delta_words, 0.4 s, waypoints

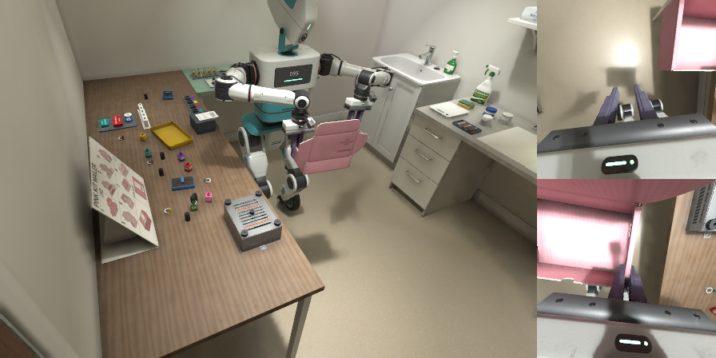R 160 790 1132, 0 100 0, -95 0 -30, 9. L 432 762 1290, -9 98 -17, -88 -16 -44, 36. Base. Camera 953, 3 64 77, 100 -5 0

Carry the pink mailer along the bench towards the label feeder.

R right 1 tipaway 0 close 9 L right 0 B387500496
